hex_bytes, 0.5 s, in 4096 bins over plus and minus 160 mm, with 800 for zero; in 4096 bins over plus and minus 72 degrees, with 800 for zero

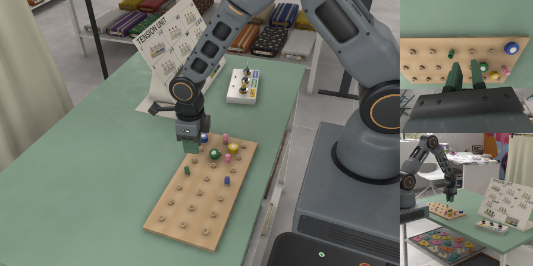R -45 612 700, 0 100 0, 19 0 98, 21. Base. Camera 701, -3 63 77, 100 4 0

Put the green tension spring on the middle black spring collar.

86469C90A800800800C6B800800800
